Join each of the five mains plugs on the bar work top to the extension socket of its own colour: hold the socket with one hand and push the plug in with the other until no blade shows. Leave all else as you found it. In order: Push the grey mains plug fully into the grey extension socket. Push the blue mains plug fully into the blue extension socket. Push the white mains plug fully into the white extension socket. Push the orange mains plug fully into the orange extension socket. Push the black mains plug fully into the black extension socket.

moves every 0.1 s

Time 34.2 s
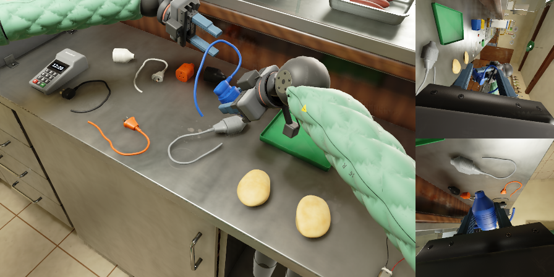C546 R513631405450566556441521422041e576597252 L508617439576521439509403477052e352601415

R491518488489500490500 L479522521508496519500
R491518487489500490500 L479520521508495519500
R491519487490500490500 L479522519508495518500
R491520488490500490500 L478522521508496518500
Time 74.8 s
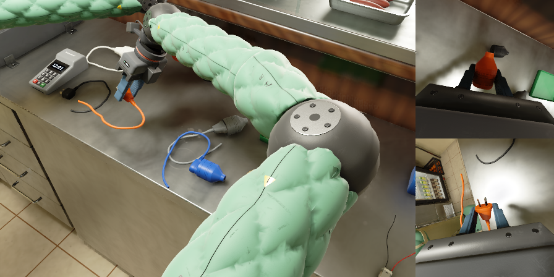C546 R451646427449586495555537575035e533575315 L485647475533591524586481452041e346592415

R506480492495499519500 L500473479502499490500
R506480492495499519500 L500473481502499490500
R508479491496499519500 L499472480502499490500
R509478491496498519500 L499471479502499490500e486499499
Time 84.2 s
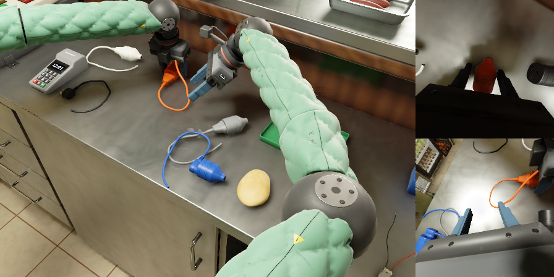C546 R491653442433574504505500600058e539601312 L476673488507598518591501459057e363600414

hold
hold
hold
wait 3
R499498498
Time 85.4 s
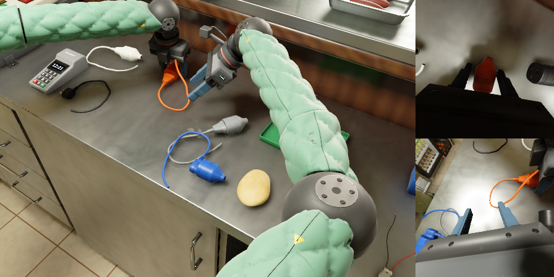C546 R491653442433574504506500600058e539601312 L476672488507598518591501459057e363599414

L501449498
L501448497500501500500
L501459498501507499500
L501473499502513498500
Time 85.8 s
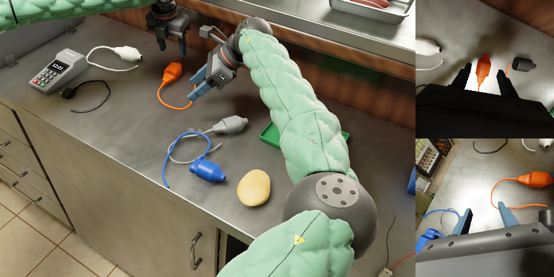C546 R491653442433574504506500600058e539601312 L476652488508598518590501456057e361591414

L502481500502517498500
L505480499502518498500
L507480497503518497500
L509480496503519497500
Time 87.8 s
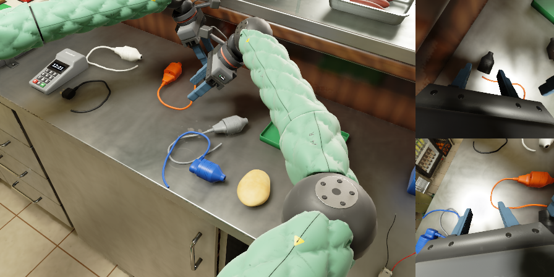C546 R491653442433574504506500600058e539602312 L503655482543590497478508403057e373604412

L508513495502513498500
L504512496501509498500
L501508498
hold
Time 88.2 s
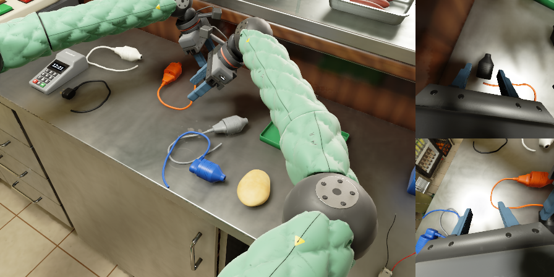C546 R491653442433574504506500600058e539602312 L505661481545589493465510407057e376609411

hold
hold
hold
hold
L500508497498501502500
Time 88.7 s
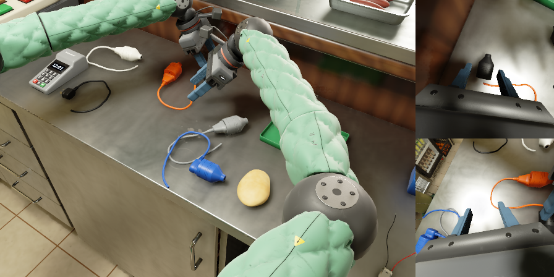C546 R491653442433574504506500600058e539602312 L506661481545589493465510407057e376609411

L501517496495501504500
L502522496494501505500
L502520496495500504500
L501516497497500502500
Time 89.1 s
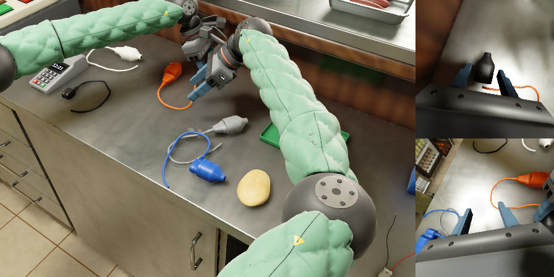C546 R491653442433574504506500600058e539602312 L507670481540591485463501407057e384612409

L500511498499500501500
hold
L500500498
L500498498
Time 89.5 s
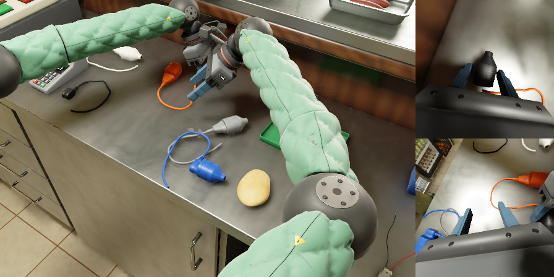C546 R491653442433574504506500600058e539602312 L507673481539591484463500407057e385614408

L500498498500500500460
L500498498500500500460
L500498498501500500460
hold
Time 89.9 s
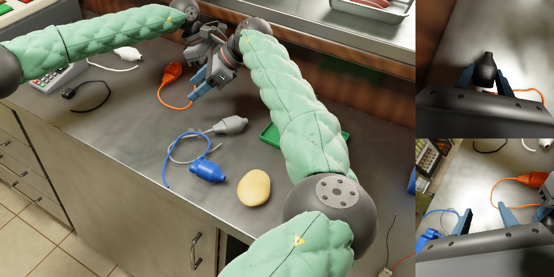C546 R491653442433574504506500600058e539602312 L507673480539591484463500407047e386614408

L499497498500500500460
L499497498500500500490
L500498498500500500490
L500498498500500500490
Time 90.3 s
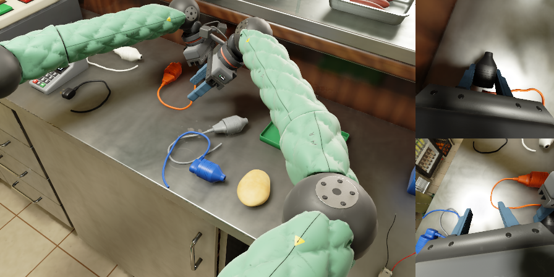C546 R491653442433574504506500600058e539602312 L507673480539591484463500407041e386614408

hold
hold
hold
hold
L495485491501499500500
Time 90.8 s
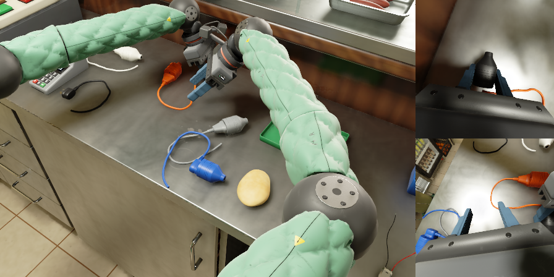C546 R491653442433574504506500600058e539602312 L507673480539591484463500407041e386614408

L490473483501497500500
L483470476500491500500
R499497498 L480477469499486500500
L476485462499482500500
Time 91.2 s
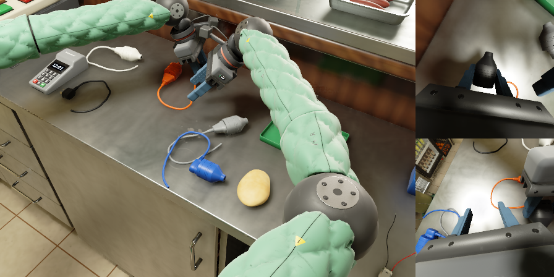C546 R491653442433574504506500600058e539602312 L500663470541591491477501403041e367609413

R500499499 L474490458500481500500
L473495457500480500500e459494504
L473496457499480500500e464491502
L473498454499481500500
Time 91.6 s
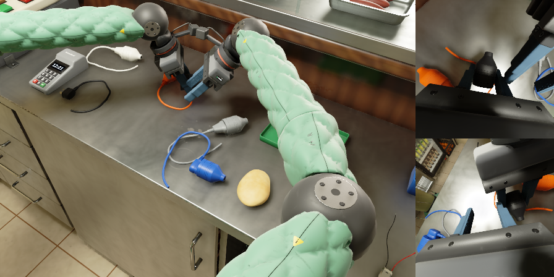C546 R489653440432573501503501600051e539602312 L490662457541591503506501400041e346604415

L472498445500484499500
R493499495500499500500 L506496514501504500500
R488499489
L515501523
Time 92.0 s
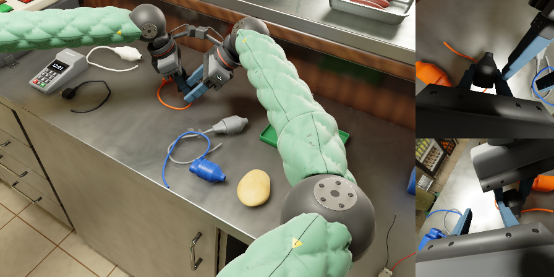C546 R489653440432573500501501600058e539602312 L488662457540591504509500400041e345604415

L502499502
L500495497
R501491496 L500495497500499500517
R511483497
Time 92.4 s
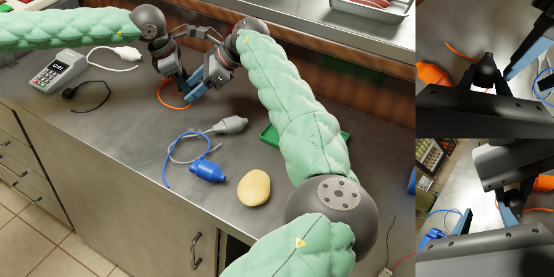C546 R489651439432573500502501600058e540602311 L488662456541591505510501401047e344603415

R518478498500496501500 L498498493500497500500
R518480497500491500500 L492498482500494500500
R511483497500486500500 L484497470500490500500
R506480497500483499500 L479495462500486501500
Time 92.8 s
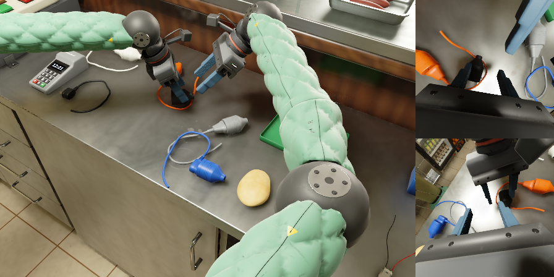C546 R496644439432573491487501599058e536599315 L484662448540591509521501402058e339602415

R501479498501482499500 L476496457499484501500e481493499
R496479498501482499500 L477500456499484500500
R493483498500482500500 L481510462499486500500
R491485499500483500500 L487520474500488501500
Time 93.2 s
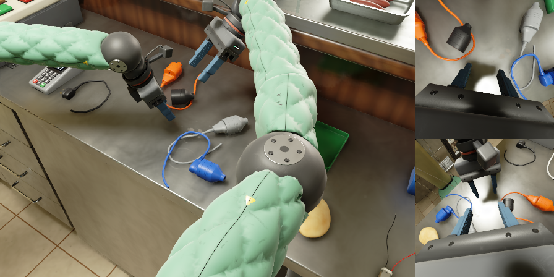C546 R494636439437574474462500593058e524595324 L475664432537591517541500409058e329600414

R492489499500488500500 L493524486500492501500
R496493498 L498523493
R499497497500498499500 L500514497
hold
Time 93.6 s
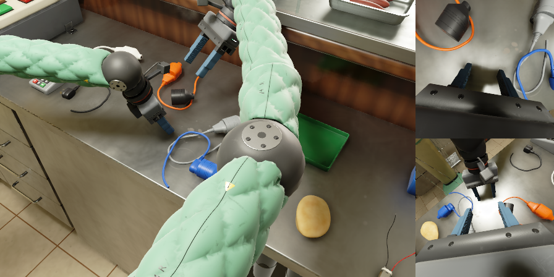C546 R493634440440574469455501589058e518593328 L474672430536592519546500411058e329604414

L500499498
hold
R500499498 L500499499
hold
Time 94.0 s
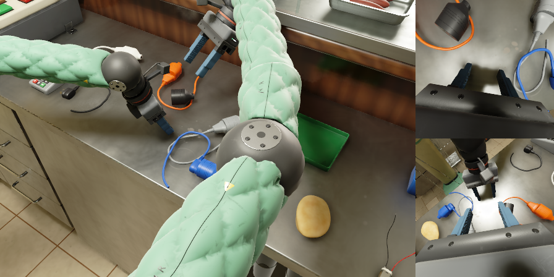C546 R493634440440574469455501589058e518593328 L474672430536592519546500411058e329604414

hold
hold
hold
R501499496 L501498498
R501499497 L501498498
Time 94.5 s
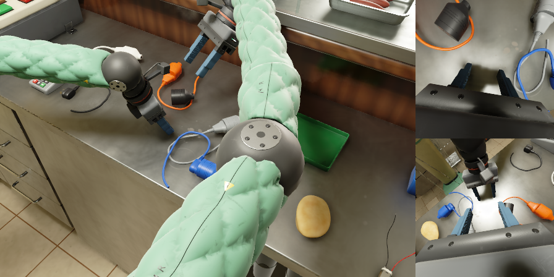C546 R493634440440574469455501589058e518593328 L474672430536592519546500411058e329604414

R501499497
hold
hold
R497503501500502500500 L498483498
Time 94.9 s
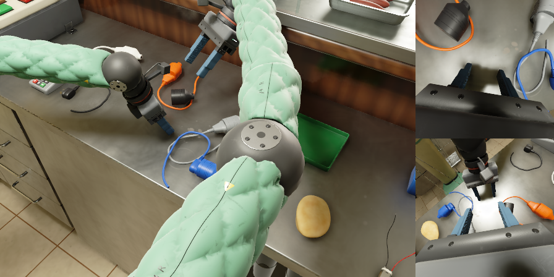C546 R493634440440574469455501589058e518593328 L474672430536592519546500411058e329604414

R495508504500505500500 L494469498499498501467e501487501
R492513507501507500500 L482465506497494503500
R492514508501508500500 L469473514496491505500
R490515510500508500500 L459483521495489505500
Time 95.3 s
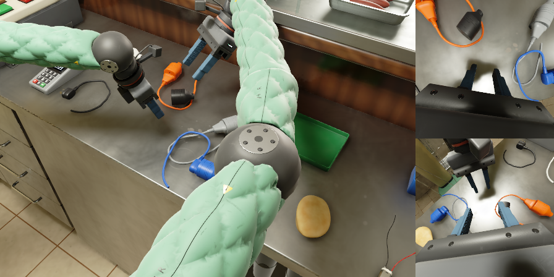C546 R491638443438574474461500592058e517596329 L469662432532593518551499414037e324597413

R489517511500509500500 L454491524494488505500
R489517511501509500500 L452497526494488506500e480500496
R492516510501509500500 L454499526494489506500e483498496
R492516509501509500500 L454499526494488506500
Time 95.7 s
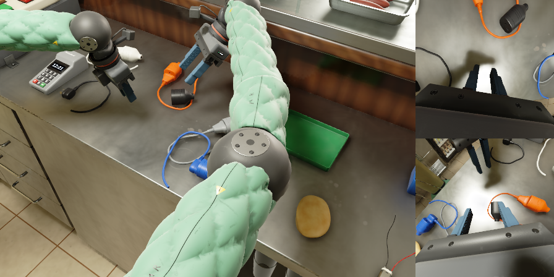C546 R486646449435574483475500597058e515600330 L447659444521597514566497425025e312595411

R491519509500509500500 L453500525494488506500
R492514508500508500500 L454498525495488506500
R493514507501508500500 L453499526495488506500
R496513505501507500500 L454499525494488506500e491499497
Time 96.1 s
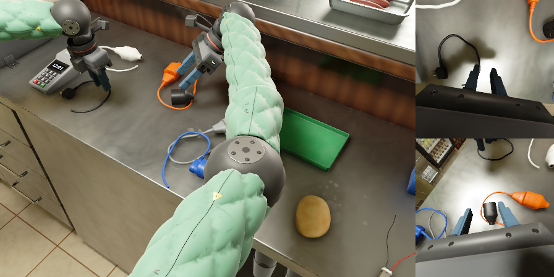C546 R483653453434574490485500599058e514604330 L430660454512599510577497437025e302596408

R497513502500506500500 L454499525494488507500
R498511500 L456500524495489506500
R500508498 L460504521495490505500
R500503498 L472509514497493504500
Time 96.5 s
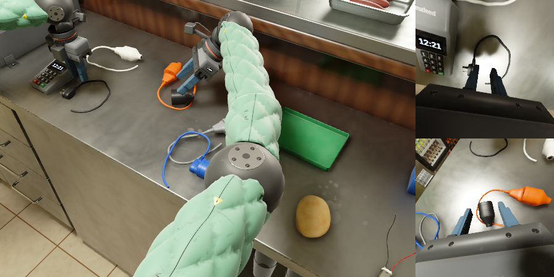C546 R482659455433574494492500600058e514607330 L409661466502600501588499452025e295595406

R500500497 L483512508498495503500
L494508502
L499502500
hold
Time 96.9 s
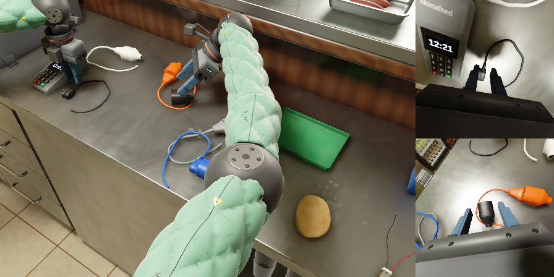C546 R482660455433574494492500600058e514607330 L404665468500600499590500456025e294597405

hold
R498507497 L499506498
R495516496 L499514498
R494521496 L499517498
